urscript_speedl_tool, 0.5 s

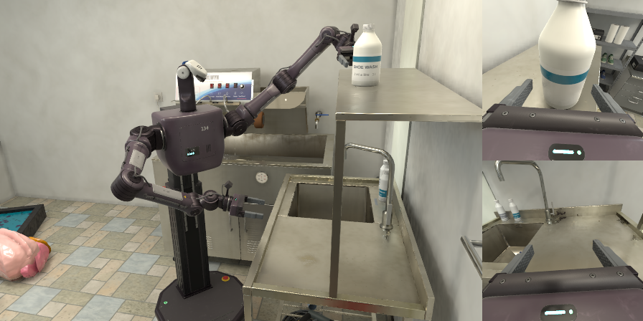R 49 689 1334, 98 18 -10, -11 0 -99, 110. L 446 141 1422, 7 30 -95, -100 0 -7, 110. Camera 1656, -2 34 94, 100 5 0

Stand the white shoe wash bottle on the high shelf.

speedl(in_tool([0.000, 0.000, 0.000, 0.00, 0.00, 0.00]), a=5) # right
rq_move(0) # right
speedl(in_tool([0.002, 0.001, -0.136, 0.00, 0.01, 0.00]), a=5) # left
rq_move(0) # left
